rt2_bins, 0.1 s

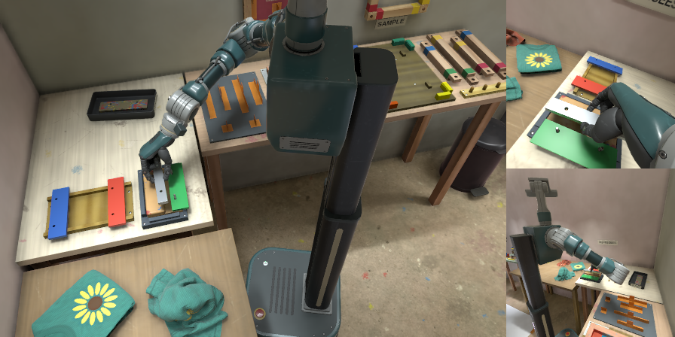R 433 -1 86, -12 36 -92, 93 36 2, 11, tips 16 29 124, 16 65 125, 6 45 63, -10 43 56, -22 42 51. Base. Camera 60 687 1005, 9 -63 -77, -99 -12 -1

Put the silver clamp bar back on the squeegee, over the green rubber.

0 121 126 127 128 128 126 254 128 128 128 128 128 128 128 128 128 128 128 128 128 128 128 128 128 128
